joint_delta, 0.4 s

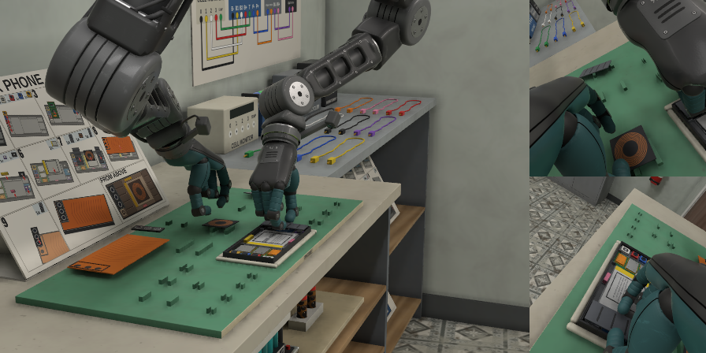R joints -3 46 -68 118 39 -42 -31, 117 -49 20, -12 0 -99, 0 100 0, 10, tips 17 29 107, 18 63 108, 6 44 65, -10 43 57. L joints 23 29 -76 102 56 -50 -29, 238 -38 35, -17 1 -99, 2 100 0, 20, tips 16 -22 106, 17 -69 106, 6 -45 64, -10 -42 57. Torso joints 533. Base. Camera -337 1139 419, 37 -90 -24, -93 -38 -1

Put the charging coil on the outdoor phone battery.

R500500500500500500500504t499497500i499502499m500500502r500500502 L500500500500500500500493t501495500i500505501m500501510r500502509
